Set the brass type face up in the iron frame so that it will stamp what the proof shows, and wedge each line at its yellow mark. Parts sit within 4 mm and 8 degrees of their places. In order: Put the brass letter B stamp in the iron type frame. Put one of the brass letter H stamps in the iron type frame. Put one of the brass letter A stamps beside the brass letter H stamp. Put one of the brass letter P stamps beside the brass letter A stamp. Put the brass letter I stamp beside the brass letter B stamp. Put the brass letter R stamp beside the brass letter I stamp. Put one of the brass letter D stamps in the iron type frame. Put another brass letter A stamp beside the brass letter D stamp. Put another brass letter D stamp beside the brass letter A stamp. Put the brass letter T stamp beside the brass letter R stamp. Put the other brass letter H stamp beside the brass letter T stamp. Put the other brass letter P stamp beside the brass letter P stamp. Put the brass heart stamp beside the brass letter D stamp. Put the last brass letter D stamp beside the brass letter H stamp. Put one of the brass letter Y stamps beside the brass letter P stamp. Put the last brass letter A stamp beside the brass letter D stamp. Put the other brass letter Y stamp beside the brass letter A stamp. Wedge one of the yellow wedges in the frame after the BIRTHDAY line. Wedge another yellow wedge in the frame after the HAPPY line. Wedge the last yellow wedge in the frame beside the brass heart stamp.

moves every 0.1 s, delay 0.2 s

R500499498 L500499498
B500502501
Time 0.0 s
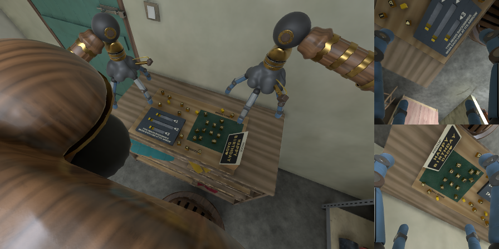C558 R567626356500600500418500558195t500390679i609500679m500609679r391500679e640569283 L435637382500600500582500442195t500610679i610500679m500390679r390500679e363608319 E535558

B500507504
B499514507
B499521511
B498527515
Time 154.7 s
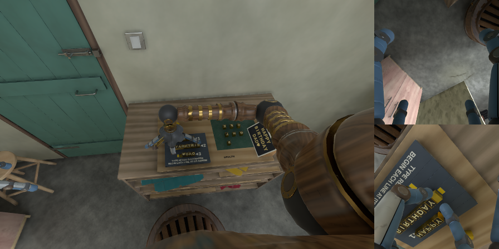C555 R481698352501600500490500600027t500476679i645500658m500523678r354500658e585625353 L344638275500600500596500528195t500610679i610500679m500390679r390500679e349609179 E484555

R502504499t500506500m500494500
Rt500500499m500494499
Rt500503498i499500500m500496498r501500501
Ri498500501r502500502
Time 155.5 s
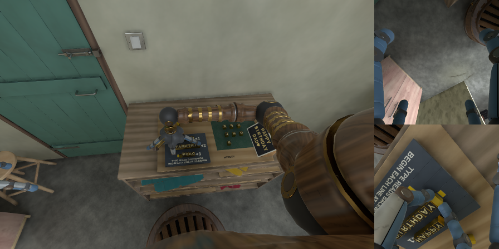C555 R481701352500600500490500600018t500481679i640500663m500519679r356500659e585625352 L344638275500600500596500528195t500610679i610500679m500390679r390500679e349609179 E484555

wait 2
R501499500t500501499m500498499
R501500500t500501500m500500501
R501499500t500499500m500501500
R501497499t500498500m500502500
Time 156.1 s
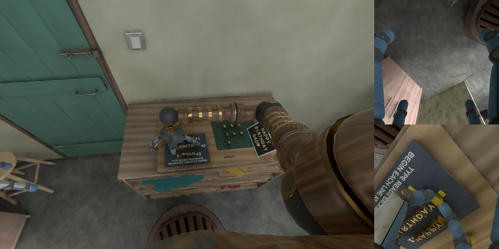C555 R481701352500600500490500600019t500481679i641500662m500520679r359500662e585625352 L344638275500600500596500528195t500610679i610500679m500390679r390500679e349609179 E484555

R501493499t500497499m500503499
R502488500t500497500m500504500
R507487504500497500500i502500498m500503500r498500498
R514488510500494500500t500499500i503500497m500501500r497500497
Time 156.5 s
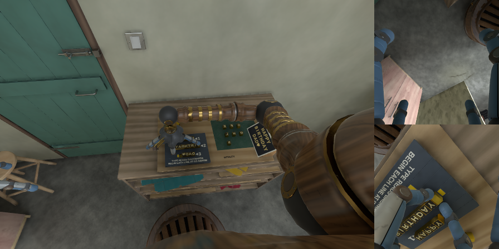C555 R481699352500600500490500600024t500478679i641500662m500522679r359500662e585625353 L344638275500600500596500528195t500610679i610500679m500390679r390500679e349609179 E484555

R525490519500492500500i504500497r496500496e523484502
R534492525500491500500e531480500
R541495530500491500500i502500498e535479497
R543497532500491500500e535480494
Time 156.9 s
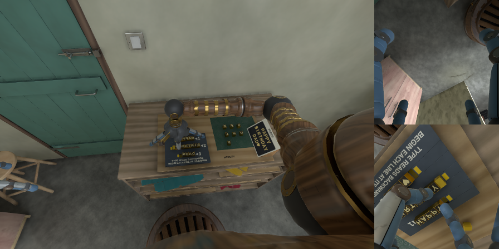C555 R489694359500600500481500598027t500477679i645500659m500524679r356500659e591620354 L344638275500600500596500528195t500610679i610500679m500390679r390500679e349609179 E484555

R544498534500491500500r499500499e533482492
R545499534500491500500e531482491
R545500534500491500500e528483491
R544499534500491500500e525483491
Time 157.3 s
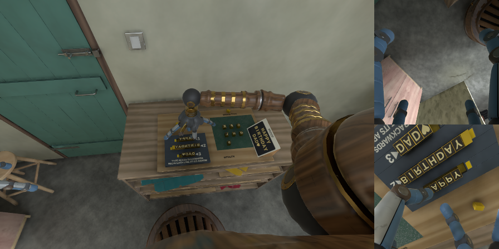C555 R507693373500600500467500594027t500477679i645500658m500524679r355500658e607611351 L344638275500600500596500528195t500610679i610500679m500390679r390500679e348609179 E484555

R544499534500491500500e522483492
R545499534500491500500
R545500533501491499500
R544500533501491499500
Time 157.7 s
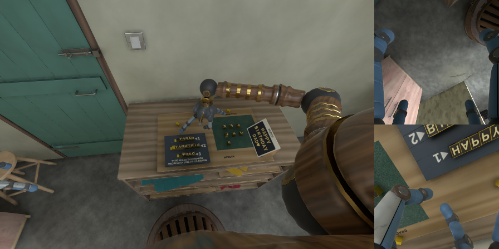C555 R527693389500600499453500588027t500477679i646500657m500524679r354500657e619603346 L344638275500600500596500528195t500610679i610500679m500390679r390500679e348609179 E484555

R544499534500491500500e512487495
R544499534500491500500e510487496
R545500533501491500500e508490497
R543502533501491500500e505493498
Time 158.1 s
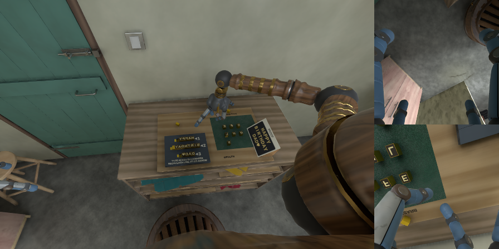C555 R546693404500600499441500581027t500477679i646500657m500524679r354500657e626598343 L344638275500600500596500528195t500610679i610500679m500390679r390500679e348609179 E484555

R541504531501491499500e501495501
R536506528501491499500
R527509520501492500500
R518510512501493500500
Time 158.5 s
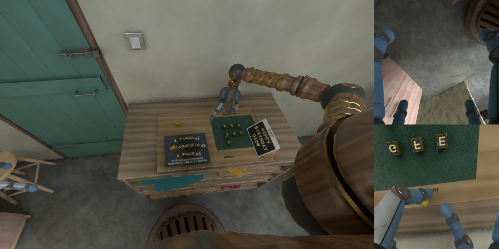C555 R564694419500600499430500572027t500477679i646500657m500524679r354500657e628594342 L344638275500600500596500528195t500610679i610500679m500390679r390500679e348609179 E484555

R509506505
hold
hold
hold
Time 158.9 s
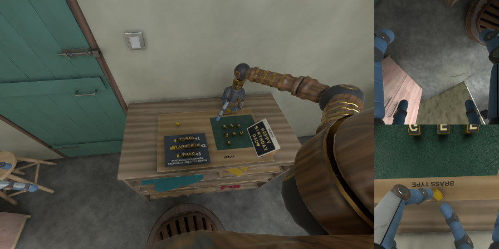C555 R571698424499600500425500566027t500477679i646500657m500524679r354500657e628596342 L344638274500600500596500528195t500610679i610500679m500390679r390500679e348609179 E484555

hold
hold
R500500499
R499500499
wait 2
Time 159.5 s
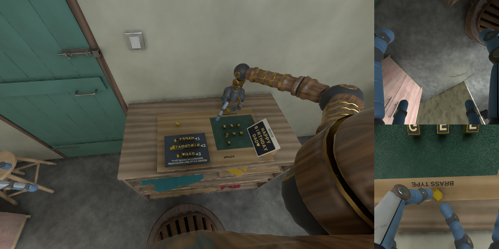C555 R571698424500600500425500566027t500477679i646500657m500524679r354500657e628596342 L344638274500600500596500528195t500610679i610500679m500390679r390500679e348609179 E484555

hold
R501506499500501500500
R501512499t500503500m500496499
R500512499500501500500t500505500m500494499
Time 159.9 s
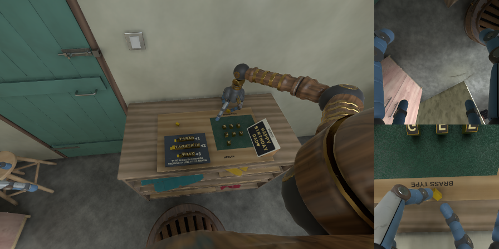C555 R570698424500600500425500566027t500477679i646500657m500524679r354500657e628596342 L344638274500600500596500528195t500610679i610500679m500390679r390500679e348609179 E484555

R501508499t500505500
R500504499t500505500m500495500
R500501499t500502499i500500501m500497499r500500501
Rt500503498i496500504m500494497r504500504
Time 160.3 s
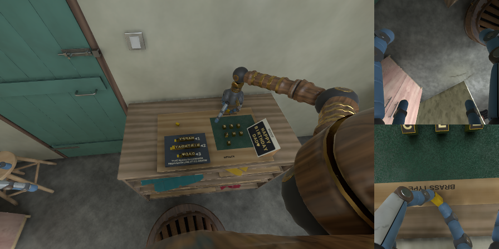C555 R571703423500600500426500567019t500481679i646500657m500520679r354500657e626599342 L344638274500600500596500528195t500610679i610500679m500390679r390500679e348609179 E484555

Ri493500506m500494496r507500506
Rt500506498i492500506m500493497r507500506
R500495499i492500506r508500506
R499489498i492500506r508500506e501493502
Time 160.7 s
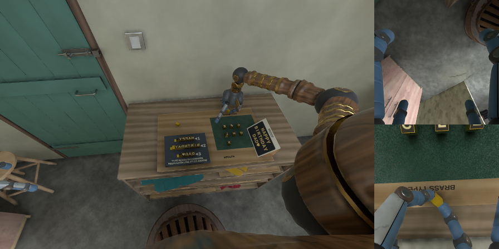C555 R570703424500600500426500567018t500481679i641500662m500519679r358500661e626599342 L344638274500600500596500528195t500610679i610500679m500390679r390500679e348609179 E484555

R495481495500503500500e503488502
R489474491500506500500i494500504r506500504e503486503
R478475484500508500500
R469480478500508500500
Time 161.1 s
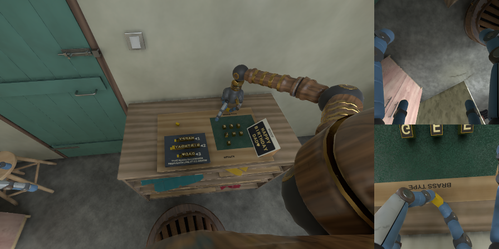C555 R569699423500600500427500568018t500482680i633500667m500520680r366500667e627596342 L344638274500600500596500528195t500610679i610500679m500390679r390500679e348609179 E484555

R464487474500509500500i499500501m500492496r502500501
R460492472499509500500e492503506
R459497471499509500500e489505508
R459499472500509500500e487507509
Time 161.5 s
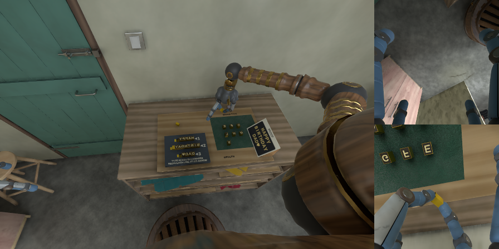C555 R554690413500600501438500578018t500482680i630500670m500520680r370500670e628594342 L344638275500600500596500528195t500610679i610500679m500390679r390500679e348609179 E484555

R459500471500509501500e485509509
R459499471499509501500e484510509
R459500471499508501500e481511511
R460500471500508500500
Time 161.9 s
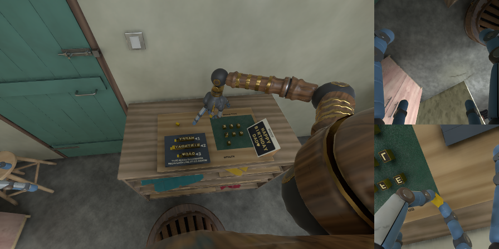C555 R538689402501600501448500586017t500482680i630500670m500519680r371500670e624596345 L344638275500600500596500528195t500610679i610500679m500390679r390500679e348609179 E484555

R460499471500509500500
R459499471499509501500
R459500472499509501500e474513511
R460500472500509500500e471511512
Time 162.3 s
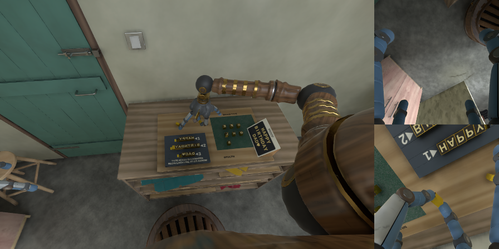C555 R518689387501600500462500593017t500482680i630500670m500519680r371500670e615601350 L344638275500600500596500528195t500610679i610500679m500390679r390500679e348609179 E484555

R460500471500508500500e469513511
R460502471500508501500e468516509
R463503474500509501500e469515508
R468505476500509501500
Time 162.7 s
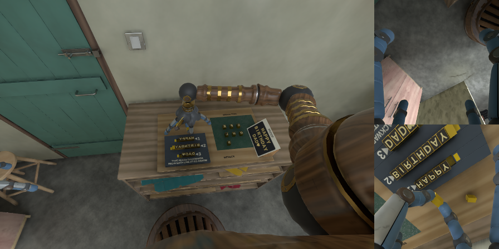C555 R499689375501600500475500597017t500482680i629500670m500519680r371500670e603608355 L344638275500600500596500528195t500610679i610500679m500390679r390500679e349609179 E484555

R476507482500507501500
R485510488500506501500
R494513494
R499515498500501500500
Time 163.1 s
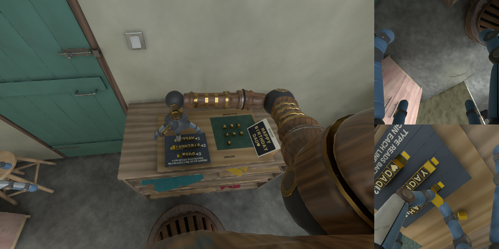C555 R487692366500600500486500599017t500482680i629500670m500519680r371500670e591614357 L344638275500600500596500528195t500610679i610500679m500390679r390500679e349609179 E484555

R501510499
hold
hold
R501499500
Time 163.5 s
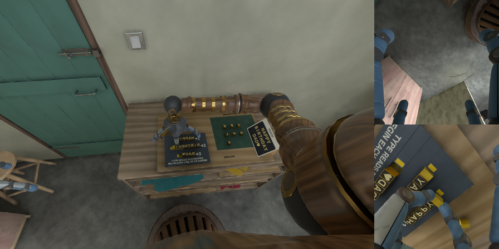C555 R485697365500600500490500599017t500482680i629500670m500519680r371500670e588618356 L344638275500600500596500528195t500610679i610500679m500390679r390500679e348609179 E484555

hold
hold
R502499500
hold
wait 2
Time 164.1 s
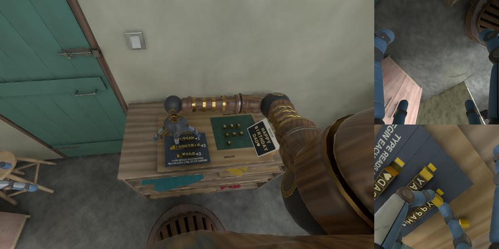C555 R485697365500600500490500599017t500482680i629500670m500519680r371500670e589618356 L344638275500600500596500528195t500610679i610500679m500390679r390500679e349609179 E484555

R504502499
R505503499500499500500
R504504499e501498500
R503505499
hold
